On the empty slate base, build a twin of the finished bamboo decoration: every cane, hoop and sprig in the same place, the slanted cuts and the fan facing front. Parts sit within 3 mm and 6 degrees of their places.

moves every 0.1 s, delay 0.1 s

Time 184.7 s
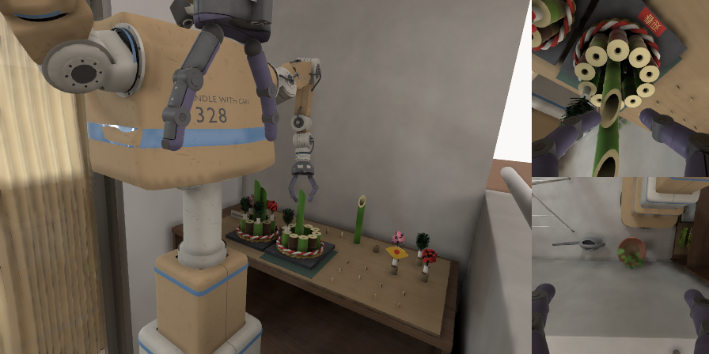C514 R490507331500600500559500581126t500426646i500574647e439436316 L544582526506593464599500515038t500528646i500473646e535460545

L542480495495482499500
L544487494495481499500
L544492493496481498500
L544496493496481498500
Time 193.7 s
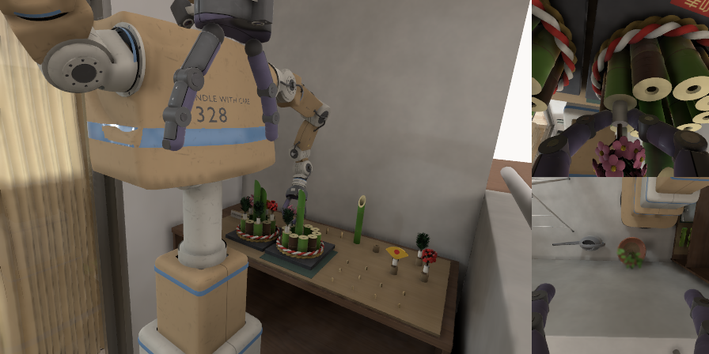C514 R490507331500600500559500581126t500426646i500574647e439436316 L531610529481582447596503471012t500514645i500485646e547501541

Lt500503500i500497500
Lt500505500i500495500
Lt500514500i500488500
Lt500511500i500490500
hold
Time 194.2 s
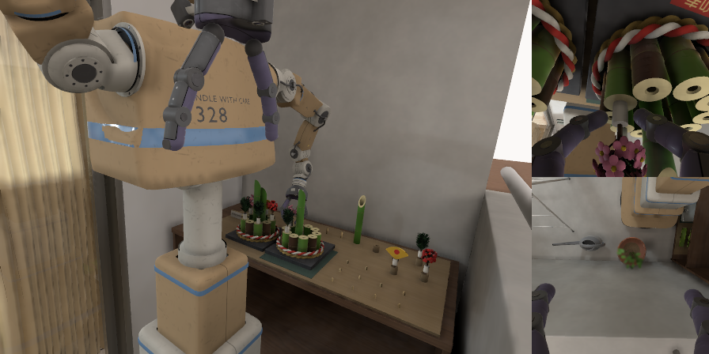C514 R490507331500600500559500581126t500426646i500574647e439436316 L531610529481582447596503471030t500525646i500477646e547501541

Lt500501500
hold
L499497502
L501491508
L503485515
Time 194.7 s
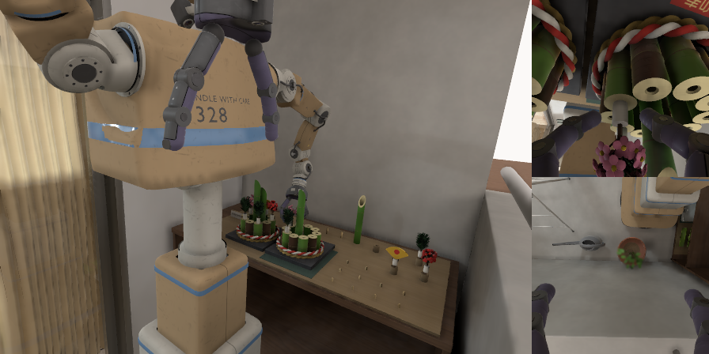C514 R490507331500600500559500581126t500426646i500574647e439436316 L531610530481582447596503471038t500528646i500473646e547501541

L504478521
L505471522
L503462514
L501454506
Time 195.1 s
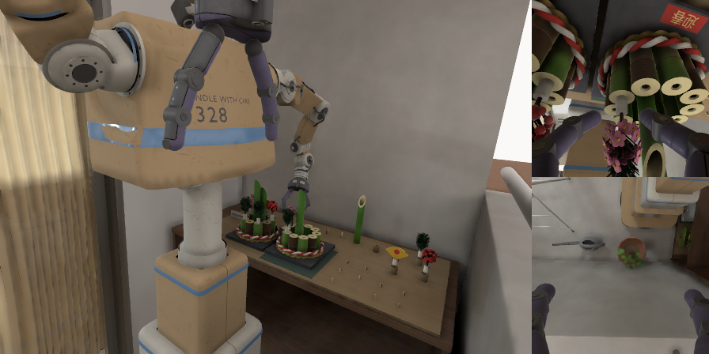C514 R490507331500600500559500581126t500426646i500574647e439436316 L533602538481583447596504471038t500528646i500473646e546496543

L500450501
L499447500
L498450499
L499453499
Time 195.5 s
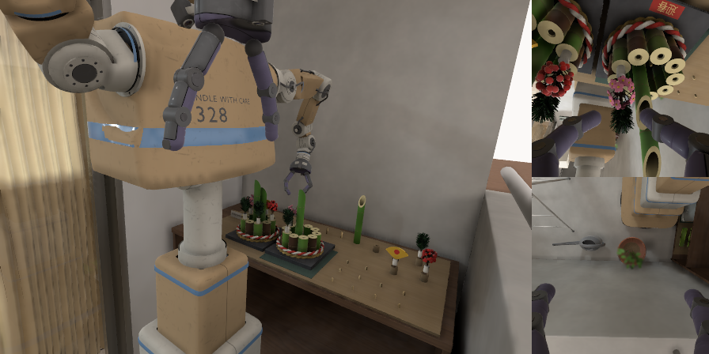C514 R490507331500600500559500581126t500426646i500574647e439436316 L534581540481583447596503471038t500528646i500473646e546474543

L499463499
L499474500
L499486500
hold
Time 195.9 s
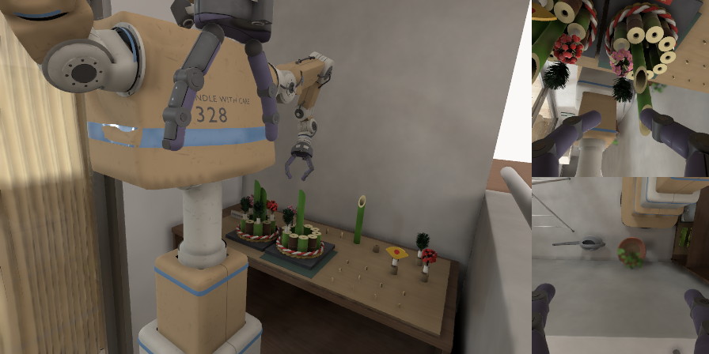C514 R490507331500600500559500581126t500426646i500574647e439436316 L534565540481583447596503471038t500528646i500473646e546460539

hold
hold
hold
hold
